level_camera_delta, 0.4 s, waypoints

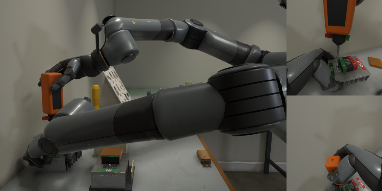R -247 78 676, -58 58 -57, -71 0 71, 36, tips 15 18 123, 26 69 125, 6 70 125, -15 72 121. L -241 281 668, 2 81 58, 100 0 -4, 69, tips 15 -4 123, 28 -90 125, 6 -89 125, -14 -43 57. Base. Camera 1160, 0 15 99, 100 -1 0

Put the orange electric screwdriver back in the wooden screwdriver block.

R498500502501496499485t506538488i499479493m500485494r498494499 L498500498500498499485t508463496i498521499m499521497r500500500 B500500500
